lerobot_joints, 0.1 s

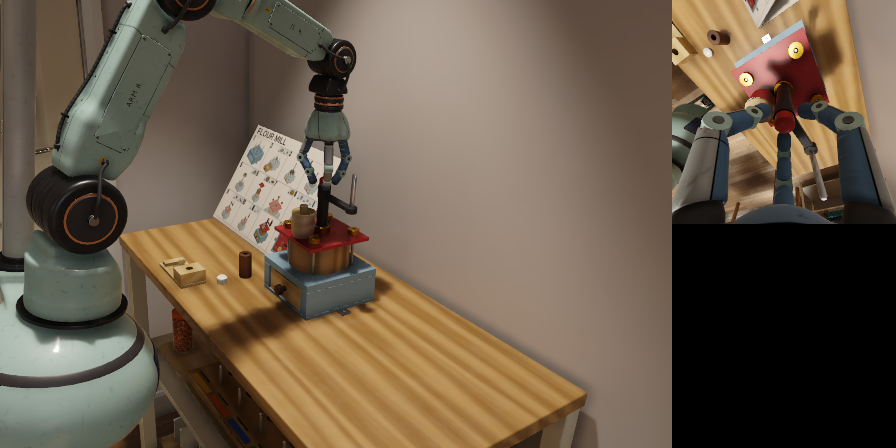R joints -7 16 93 0 64 65, 481 63 270, 0 1 -100, 54 -84 -1, 36, tips 0 -26 147, 23 13 146, -22 13 146. Torso joints 283. Base. Camera -203 -941 641, 54 76 -36, 82 -57 5
{"j1.pos": -7.1, "j2.pos": 15.6, "j3.pos": 93.1, "j4.pos": -0.1, "j5.pos": 64.0, "j6.pos": 64.7, "grip.pos": 25, "thumb_x.pos": 0.0, "thumb_y.pos": -25.8, "thumb_z.pos": 146.7, "index_x.pos": 22.9, "index_y.pos": 13.2, "index_z.pos": 146.1, "middle_x.pos": -22.0, "middle_y.pos": 12.8, "middle_z.pos": 146.2, "t1.pos": 283.0, "forward.pos": 0.0, "left.pos": 0.0, "turn_left.pos": 0.0}

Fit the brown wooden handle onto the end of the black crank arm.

{"j1.pos": -7.5, "j2.pos": 14.6, "j3.pos": 92.4, "j4.pos": -0.1, "j5.pos": 65.7, "j6.pos": 65.1, "grip.pos": 30, "thumb_x.pos": 0.0, "thumb_y.pos": -29.8, "thumb_z.pos": 146.7, "index_x.pos": 25.9, "index_y.pos": 14.7, "index_z.pos": 146.6, "middle_x.pos": -26.0, "middle_y.pos": 15.3, "middle_z.pos": 146.7, "t1.pos": 283.1, "forward.pos": -0.1, "left.pos": 0.1, "turn_left.pos": 0.0}
